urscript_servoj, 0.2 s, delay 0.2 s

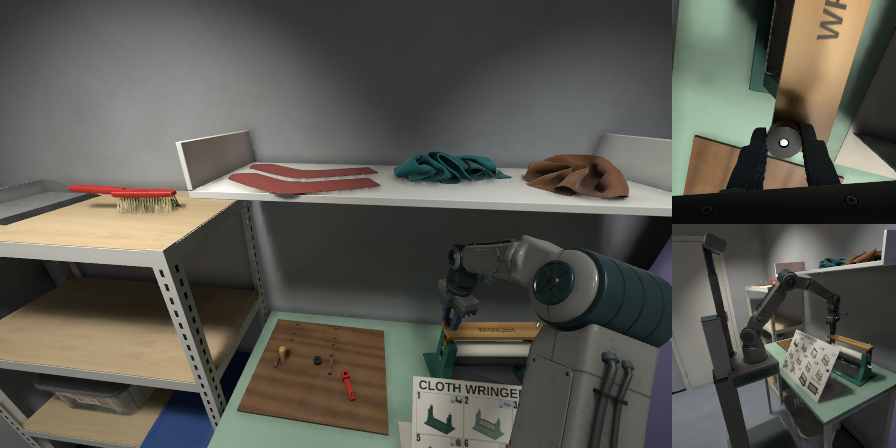R joints 33 35 29 91 -19 59 -110, 594 -117 234, 0 0 -100, -93 -38 0, 27. Torso joints 613. Base. Camera 15 161 808, 90 10 -42, 11 -99 0
servoj([0.5734, 0.6051, 0.5135, 1.5957, -0.3317, 1.0248, -1.9209])
rq_move(192)
set_torso([0.613])
set_base([0.000, 0.000, 0.0000])

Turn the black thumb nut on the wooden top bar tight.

servoj([0.4063, 0.5742, 0.2781, 1.5878, -0.1839, 1.0115, -1.0541])
rq_move(201)
set_base([0.000, 0.000, -0.0001])
